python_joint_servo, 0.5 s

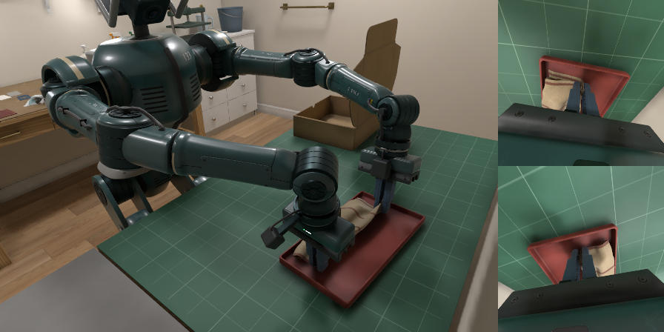R joints 90 10 -101 40 -71 80 -57, 621 -98 25, -4 18 -98, -99 9 5, 7. L joints 90 12 -101 39 -74 76 -71, 646 126 26, 6 -18 -98, 99 -9 8, 6. Torso joints 270. Base. Camera 827 -479 468, -60 63 -49, 75 66 -6
right.servo_j([1.574, 0.177, -1.763, 0.695, -1.240, 1.397, -0.994])
right.gripper.move(0.007)
left.servo_j([1.573, 0.217, -1.759, 0.683, -1.285, 1.323, -1.237])
left.gripper.move(0.006)
torso.move(0.270)
base.move(0.000, 0.000, 0.000)

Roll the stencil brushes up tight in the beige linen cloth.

left.gripper.move(0.005)
